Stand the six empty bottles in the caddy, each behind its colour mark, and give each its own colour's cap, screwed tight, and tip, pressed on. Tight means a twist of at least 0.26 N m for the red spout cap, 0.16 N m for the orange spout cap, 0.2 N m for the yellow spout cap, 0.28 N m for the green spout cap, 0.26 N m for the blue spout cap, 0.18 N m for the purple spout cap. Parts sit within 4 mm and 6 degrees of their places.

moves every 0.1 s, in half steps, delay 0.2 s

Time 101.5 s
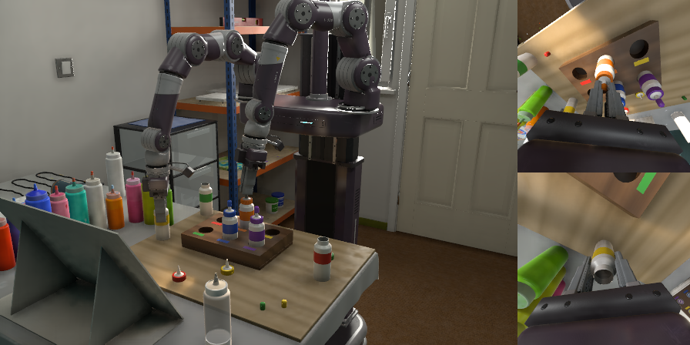C517 R428630559500600500512500401040e450513586 L489610556482598493539500408011e525490571

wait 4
L500506500
L500512500
L502508502
L502502502500500500515
hold
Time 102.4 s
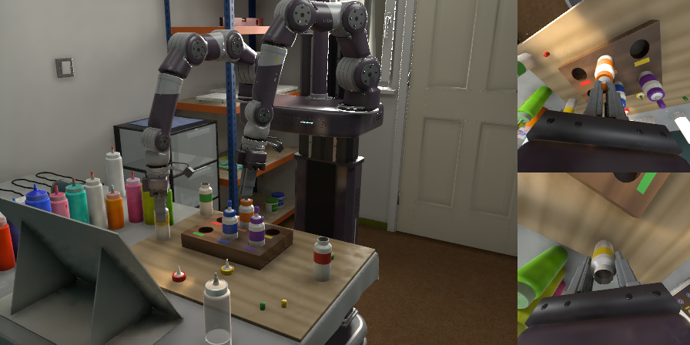C517 R428630559500600500512500401040e450513586 L489612556482598493539500408011e524491571

hold
hold
hold
hold
R506466501 L507466497500498498500
R515432499500498500500 L513434488501494496500
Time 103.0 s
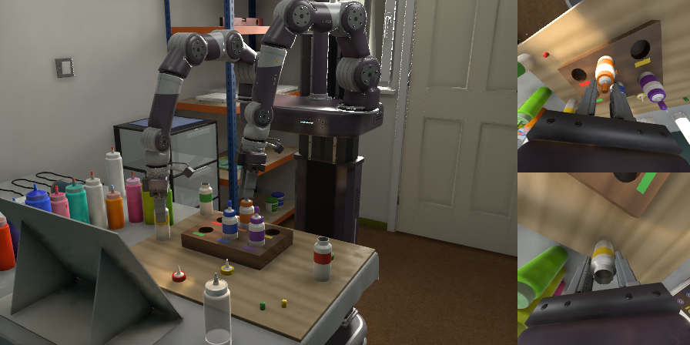C517 R428630559500600500512500401040e450513586 L489612556482598493539500408026e524492571

R544416495500490500500 L531430457503484495500
R576416489500482498500 L552444423504472493500
R599428483502476498500 L566460403504462493500
R610440479502472498500 L572474396504460493500
R614444480500470498500 L581480400506460491500
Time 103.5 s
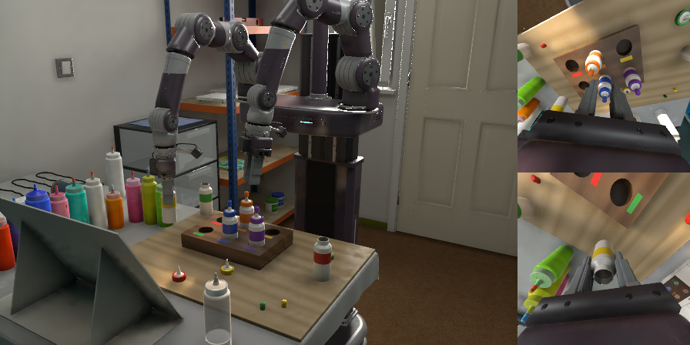C517 R437614557499600499519499402040e457497587 L495599547487599493550500413026e532482568

R615444484500468498500 L590480408506458491500
R615444484500466498500 L600480420504458493500
R615444484500466498500 L608480432504458493500
R615444484500466498500 L610482439506460493500
R616446483500466498500 L605488446506462493500
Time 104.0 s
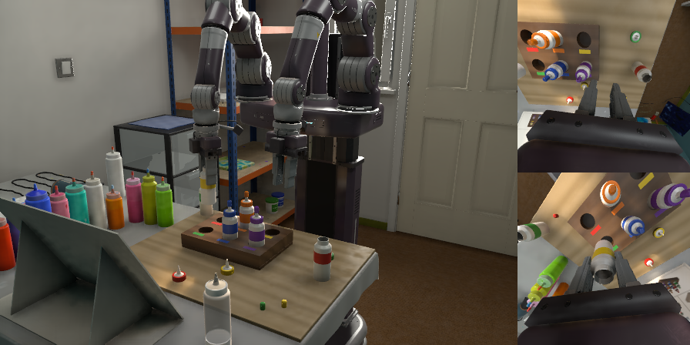C517 R467599552499600500547500411040e479483587 L517593521495600495578501438026e545479555

R616456483501466496500 L575512464505472495500
R614470482501468496500 L538532483503486496500
R597506487500472498500 L515528495501494496500
R571542490500478498500
R544566495498488498500
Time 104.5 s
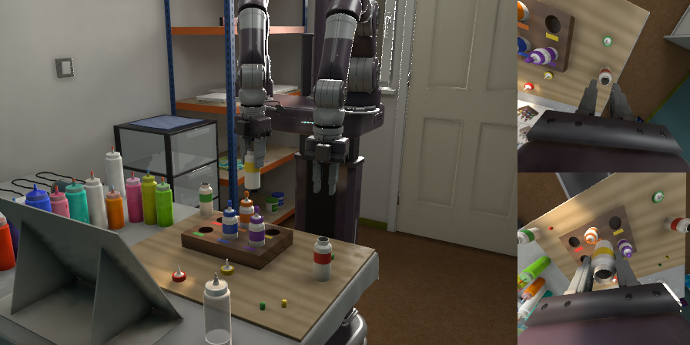C517 R498586547499600500572500430040e497476591 L539595508499600500592501462026e555480546

R522580500498494498500
R507584504
R502584502
R502570502
R501552504
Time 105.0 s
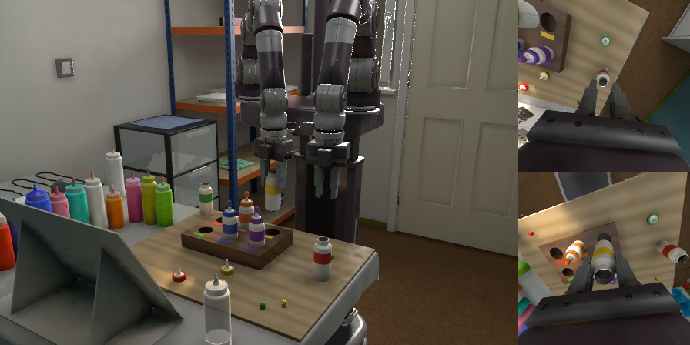C517 R509604545500600501579500439040e504489581 L540596508500600500593500463026e555481545

R499530504
hold
hold
hold
hold
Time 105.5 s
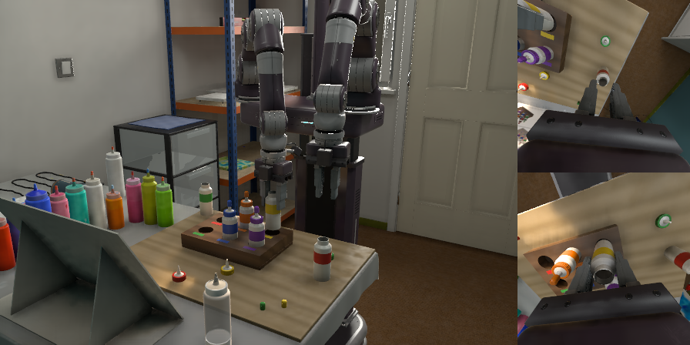C517 R509616545500600500579500439040e505498577 L540596508500600500593500463026e555481545

hold
hold
R497498504 L497498504
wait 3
R500508502
R498518502
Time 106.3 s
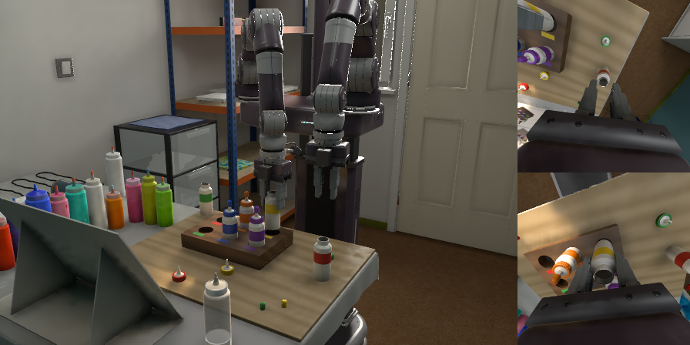C517 R509616545500600500579500439040e505498577 L540596508500600500593500463026e554481545

R498522502
R500522502
R500528502
R499534504
R500530502
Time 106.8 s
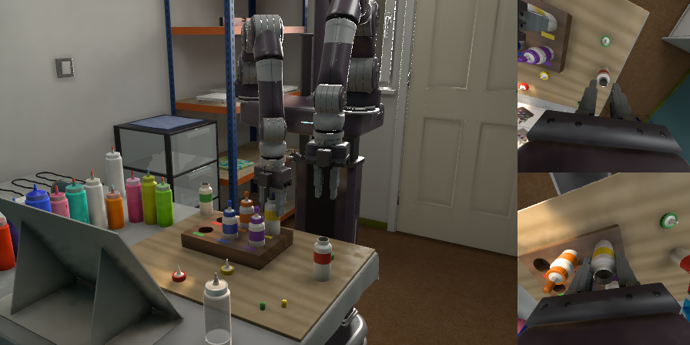C517 R509622544500600500579500439040e505501575 L540596508500600500593500463026e554481545

R500520502
R499510504
R499502504
hold
hold
